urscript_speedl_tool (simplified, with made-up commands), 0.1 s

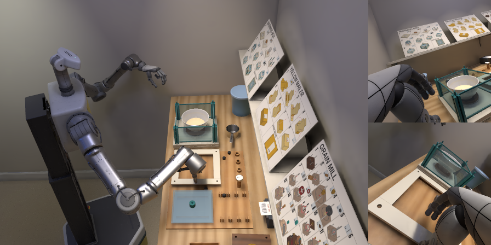R -25 1361 1236, 0 100 2, 5 -2 100, 51, tips 13 17 134, 26 84 136, 7 84 135, -11 43 71. L -231 1196 1879, 37 83 -42, -89 44 9, 40, tips 14 -23 134, 26 -79 135, 7 -79 135, -11 -43 71. Base. Camera 1432, -4 63 78, 100 6 0

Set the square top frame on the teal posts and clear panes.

right: speedl(in_tool([0.002, -0.003, 0.070, 0.00, 0.00, 0.00]), a=5)
right: rq_move(130)
right: set_thumb([0.000, 0.000, 0.000])
right: set_index([0.000, 0.000, 0.000])
right: set_middle([0.000, 0.000, 0.000])
right: set_ring([0.000, 0.000, 0.000])
left: speedl(in_tool([0.000, 0.000, 0.000, 0.00, 0.00, 0.00]), a=5)
left: rq_move(157)
left: set_thumb([0.000, 0.000, 0.000])
left: set_index([0.000, 0.000, 0.000])
left: set_middle([0.000, 0.000, 0.000])
left: set_ring([0.000, 0.000, 0.000])
set_base([0.000, 0.000, 0.00])
